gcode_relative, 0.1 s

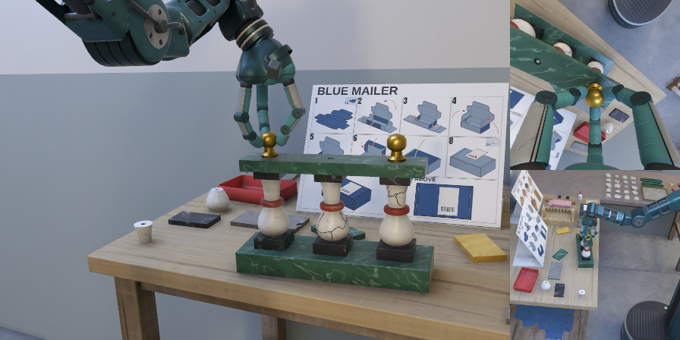R 623 21 231, 0 1 -100, -20 98 1, 25, tips 0 -22 151, 18 10 151, -17 10 151. Base. Camera -180 -496 428, 80 54 -25, 55 -83 -6

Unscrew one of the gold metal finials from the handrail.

G91 G1 X-0.4 Y-0.6 Z0.2 A0.0 B-0.1 C12.7 S9.6
